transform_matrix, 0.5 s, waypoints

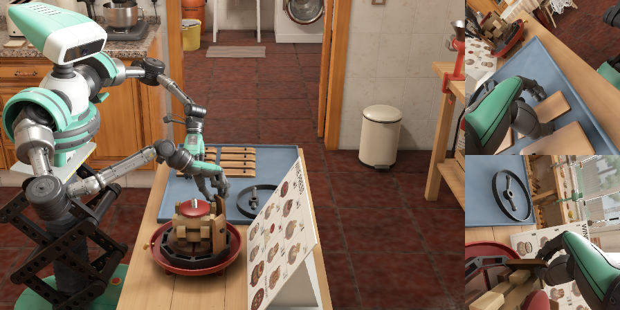R 607 -253 160, 41 -31 -86, 71 70 8, 7, tips 15 35 124, 23 57 126, 6 58 125, -10 43 56, -22 42 51. L 421 137 22, 0 -1 -100, -13 99 -1, 50, tips 15 -14 125, 24 -80 125, 6 -79 125, -10 -41 66, -22 -40 59. Base. Camera 900 -1619 1030, -16 87 -46, 98 18 0
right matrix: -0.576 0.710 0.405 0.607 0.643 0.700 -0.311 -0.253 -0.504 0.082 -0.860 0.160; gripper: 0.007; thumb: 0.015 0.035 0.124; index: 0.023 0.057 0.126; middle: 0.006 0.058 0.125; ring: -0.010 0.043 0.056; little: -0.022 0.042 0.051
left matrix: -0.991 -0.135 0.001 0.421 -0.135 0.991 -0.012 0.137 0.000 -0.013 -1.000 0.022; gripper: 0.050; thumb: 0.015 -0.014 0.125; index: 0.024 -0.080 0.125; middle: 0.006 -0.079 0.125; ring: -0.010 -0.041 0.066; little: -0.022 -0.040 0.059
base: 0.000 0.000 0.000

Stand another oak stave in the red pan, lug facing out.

right matrix: -0.577 0.710 0.405 0.609 0.643 0.700 -0.311 -0.251 -0.504 0.081 -0.860 0.160; gripper: 0.009; thumb: 0.015 0.034 0.124; index: 0.024 0.058 0.126; middle: 0.006 0.059 0.125; ring: -0.011 0.042 0.056; little: -0.022 0.042 0.050
left matrix: -0.991 -0.135 0.002 0.421 -0.135 0.991 -0.012 0.137 0.000 -0.012 -1.000 0.022; gripper: 0.038; thumb: 0.015 -0.021 0.125; index: 0.024 -0.073 0.125; middle: 0.006 -0.072 0.125; little: -0.021 -0.040 0.060
